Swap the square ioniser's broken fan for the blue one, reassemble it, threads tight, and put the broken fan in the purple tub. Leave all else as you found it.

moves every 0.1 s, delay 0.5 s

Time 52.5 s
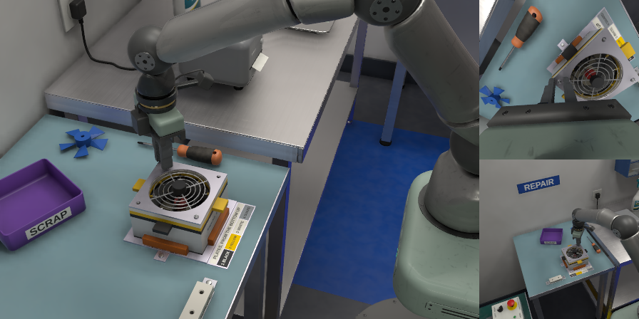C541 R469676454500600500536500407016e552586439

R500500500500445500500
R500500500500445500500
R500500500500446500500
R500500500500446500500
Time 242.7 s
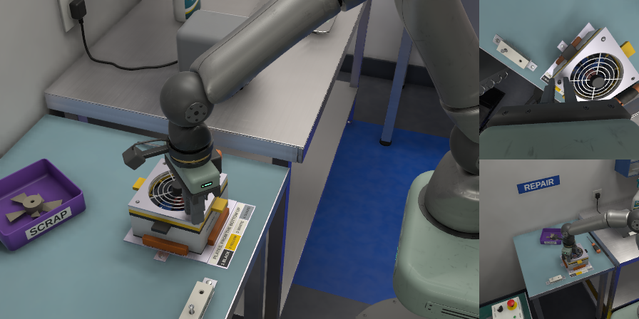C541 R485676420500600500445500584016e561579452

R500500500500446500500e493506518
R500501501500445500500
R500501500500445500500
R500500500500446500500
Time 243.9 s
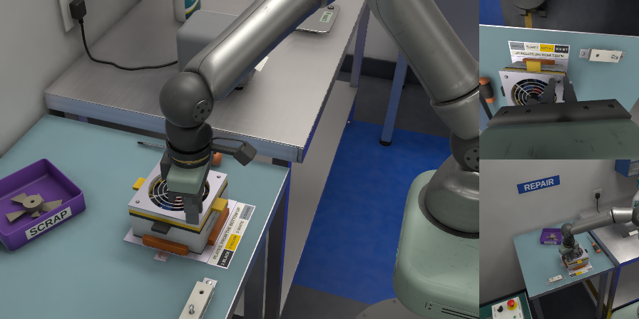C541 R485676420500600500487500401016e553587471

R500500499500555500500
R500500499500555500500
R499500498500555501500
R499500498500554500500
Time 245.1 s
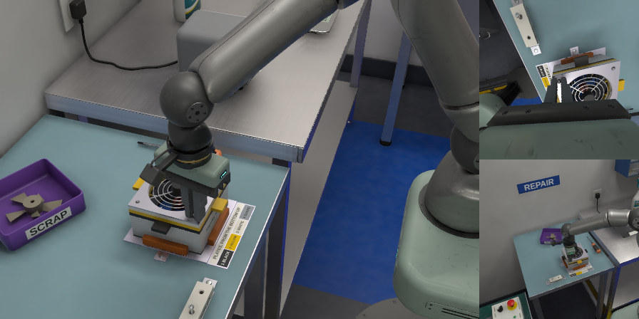C541 R485676421500600500425500567007e560579453

R498500499500555501500
R498500499500555501500
R498500500500554501500
R498500500500554501500
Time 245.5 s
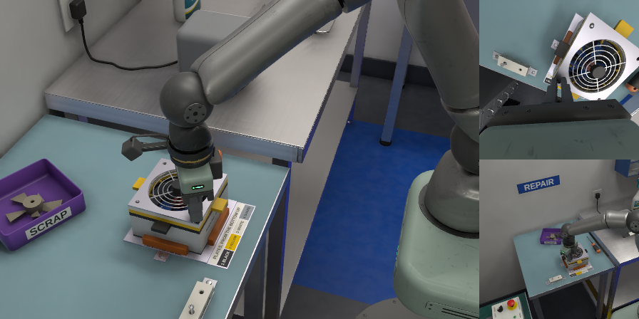C541 R485676420500600500489500599007e561579449

R499500500500555501500
R499500500500555500500
R499500500500555500500
R499500500500555500500
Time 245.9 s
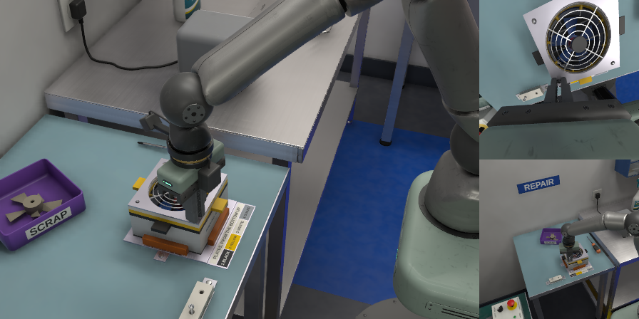C541 R485676420500600500566500575007e563578445

R499500500501555500500
R499500500501550500500
R500500500500531501500
R500500500500511501500
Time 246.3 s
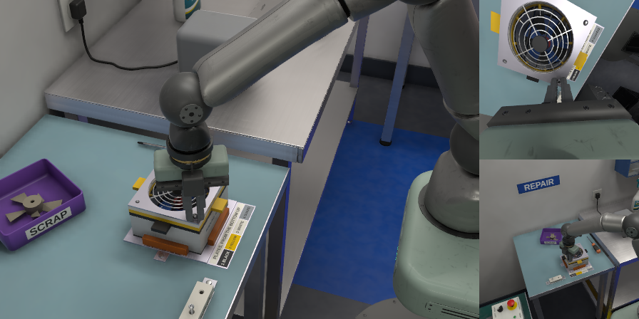C541 R485676420500600500600500491007e564578439

hold
hold
R500500500500477500510
R500500500500454500509
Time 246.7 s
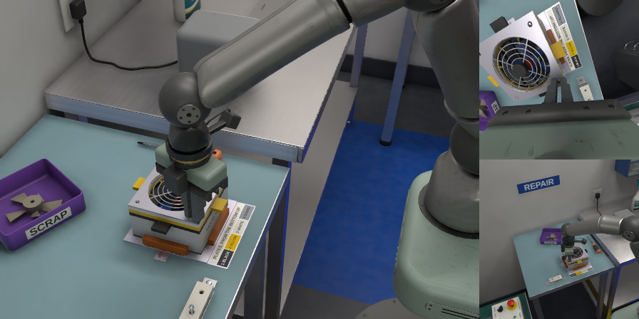C541 R485676420500600500571500430007e565578435

R500500500500446500500
R500500500500445500500
R500500500500445500500
R500500500500446500500
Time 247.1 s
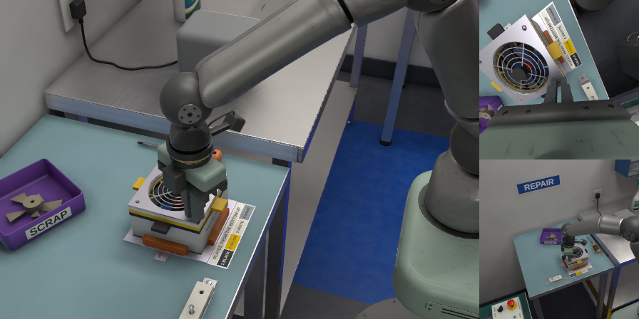C541 R485676420500600500573500432007e565578435

R500500500500446500500
R500500500500446500500
R500500500500446500500
R500500500500446500500e496501514
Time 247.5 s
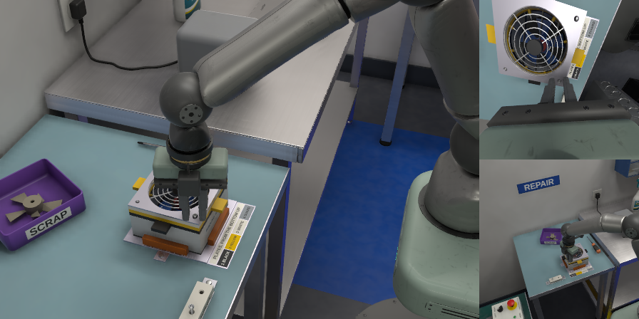C541 R485676420500600500600500507016e564578439

R500500500500445500500
R500500501500446500500
R500500500500446500500
R500500500500445500500
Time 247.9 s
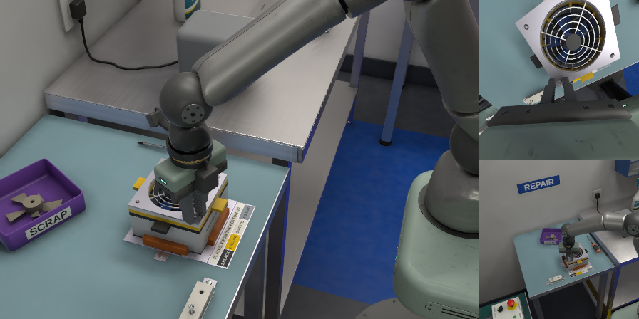C541 R485676420500600500562500578016e563578443

R500500500500446500500
R500500500500446500500
R500500500500445500500
R500500500500446500500
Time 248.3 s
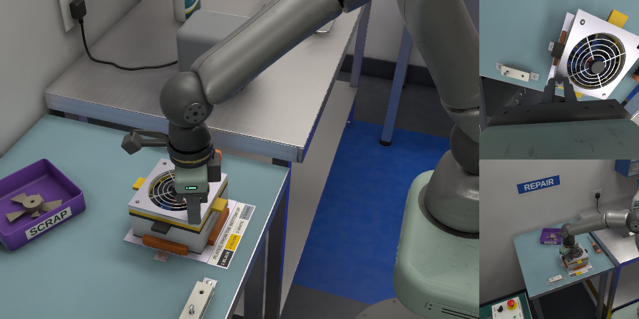C541 R485676420500600500484500599016e561578449

R500501500500446500500
R500500500500446500500
R500500500500446500500
R500500500500446500500e494508517
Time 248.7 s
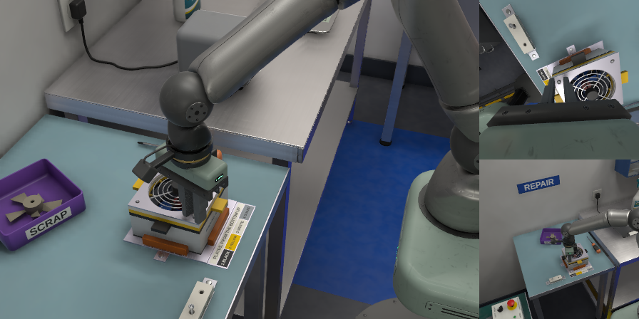C541 R485676420500600500411500545016e559580456

R500500500500446500500
R500500500500446500500
R500500500500445500500
R500501500500449500500
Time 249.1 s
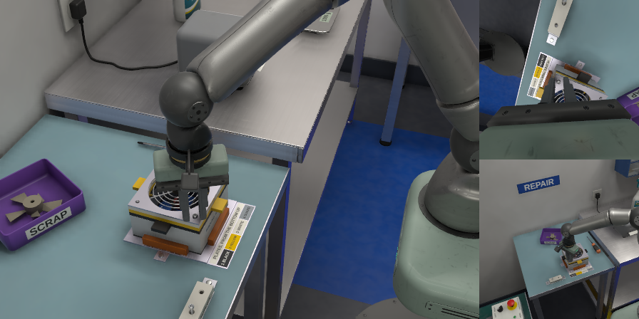C541 R485676420500600500406500465016e557582461

R500501500500468500500
R500500500500492500484
R500500500500521500500
R500500499500543500500
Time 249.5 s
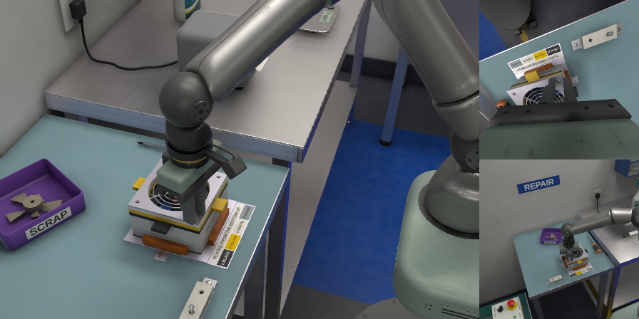C541 R485676420500600500454500411016e555585467

R500500499500553500500
R500500499500555501500
R500500499500555501500
R500500499500555500500
